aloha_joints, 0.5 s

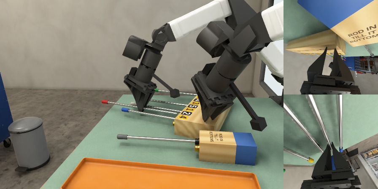R joints 6 43 69 42 93 32, 579 -231 25, 44 0 -90, 41 89 20, 7. L joints 47 26 91 26 81 -12, 382 -76 63, 28 -55 -79, 89 46 0, 22. Camera 494 493 331, 11 -94 -33, -99 -9 -5
[0.826, 0.459, 1.584, 0.455, 1.409, -0.209, 0.30, 0.103, 0.750, 1.203, 0.734, 1.620, 0.567, 0.10]

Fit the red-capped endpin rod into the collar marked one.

[0.826, 0.459, 1.583, 0.455, 1.409, -0.209, 0.30, 0.101, 0.751, 1.173, 0.770, 1.620, 0.564, 0.00]
